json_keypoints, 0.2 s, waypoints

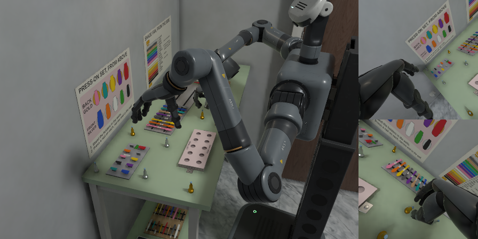R 453 -49 72, 0 0 -100, 100 9 -1, 22, tips 17 27 124, 25 66 125, 6 66 124, -13 40 67. L 381 471 315, 0 0 -100, -100 0 0, 96, tips 17 13 122, 29 -106 123, 6 -107 125, -18 -107 121. Base. Camera -5 1107 790, 38 -75 -54, -89 -45 0
{"right": {"points": [454.0, -48.5, 192.3, 432.4, -51.0, 72.4, 474.5, -47.1, 72.1], "thumb": [16.9, 27.2, 123.8], "index": [25.3, 66.2, 124.7], "middle": [5.6, 65.7, 124.3], "ring": [-13.1, 40.0, 67.1]}, "left": {"points": [381.5, 471.3, 435.3, 323.4, 471.3, 315.3, 439.4, 471.3, 315.3], "thumb": [16.8, 12.6, 122.0], "index": [29.1, -106.0, 123.5], "middle": [5.6, -106.9, 124.6], "ring": [-18.0, -107.0, 121.0]}, "base": [0.0, 0.0, 0.000]}

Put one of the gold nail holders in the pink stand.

{"right": {"points": [455.0, -47.9, 180.1, 433.2, -50.4, 60.3, 475.6, -46.5, 60.0], "thumb": [17.0, 27.3, 124.0], "index": [25.2, 66.4, 124.8], "middle": [5.6, 65.8, 124.2], "ring": [-13.1, 40.0, 67.2]}, "left": {"points": [381.5, 471.4, 435.3, 323.4, 471.4, 315.3, 439.4, 471.4, 315.2]}}
